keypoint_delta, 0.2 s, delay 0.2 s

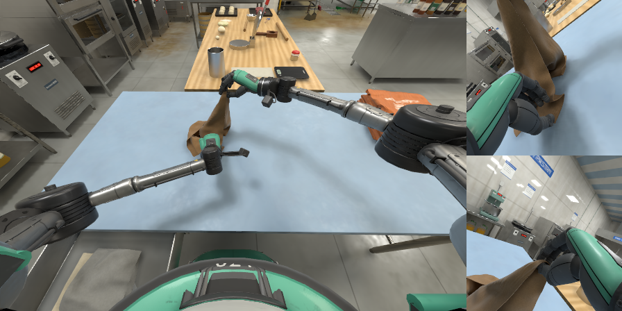R -34 324 538, -70 68 23, -59 -72 37, 0, tips 16 44 122, 21 56 125, 4 55 124, -12 52 122, -28 54 110. L -74 512 421, -5 94 33, 18 33 -93, 22, tips 15 -29 125, 21 -66 125, 4 -67 125, -12 -67 122, -27 -69 110. Base. Head 0 48. Camera 1333, 0 80 61, 100 0 0

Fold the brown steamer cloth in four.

R529510486503500509504500511t501509496i499492497m500499499r500500500l500500500 L498501493503503491503499506t499507500i499500500m500500500r500500500l500499500
